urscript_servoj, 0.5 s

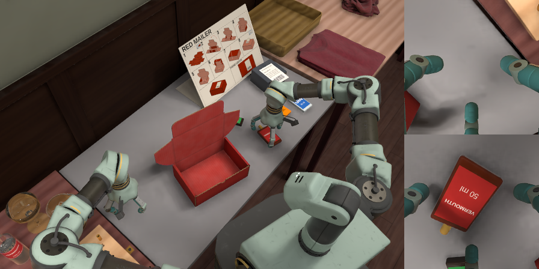R joints 95 51 -116 93 -110 80 107, 510 -342 40, 0 0 -100, -1 100 0, 102, tips 0 -60 147, 51 29 147, -51 30 147. L joints 109 49 -118 106 -108 88 120, 480 278 134, 0 0 -100, -3 100 0, 72, tips 0 44 147, 38 -22 147, -38 -22 147. Torso joints 332. Base. Camera -65 337 1185, 50 -32 -81, -54 -84 0
servoj([1.6567, 0.8957, -2.0293, 1.6163, -1.9270, 1.3880, 1.8648]) # right
rq_move(72) # right
set_thumb([0.000, -0.060, 0.147]) # right
set_index([0.051, 0.029, 0.147]) # right
set_middle([-0.051, 0.030, 0.147]) # right
servoj([1.8954, 0.8537, -2.0539, 1.8575, -1.8835, 1.5343, 2.0878]) # left
rq_move(126) # left
set_thumb([0.000, 0.044, 0.147]) # left
set_index([0.038, -0.022, 0.147]) # left
set_middle([-0.038, -0.022, 0.147]) # left
set_torso([0.332])
set_base([0.000, 0.000, 0.0000])

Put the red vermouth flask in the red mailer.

servoj([1.6089, 0.8835, -2.0351, 1.5932, -1.9318, 1.3339, 1.8848]) # right
rq_move(71) # right
set_thumb([0.000, -0.059, 0.147]) # right
set_index([0.051, 0.030, 0.147]) # right
servoj([1.8978, 0.8538, -2.0537, 1.8579, -1.8822, 1.5366, 2.0865]) # left
rq_move(125) # left
set_torso([0.331])
set_base([0.000, 0.000, 0.0003])
